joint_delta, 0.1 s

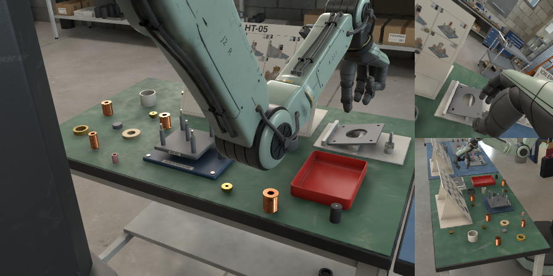R joints -5 24 93 -3 -81 5, 721 60 149, -1 0 -100, 100 -2 -1, 44, tips 20 24 149, 30 88 150, 8 87 149, -13 48 80. Torso joints 718. Base. Camera -177 -348 565, 62 63 -47, 69 -72 -5

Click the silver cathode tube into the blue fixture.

R550529428528549455499t500500500i500500500m500499500r500500500
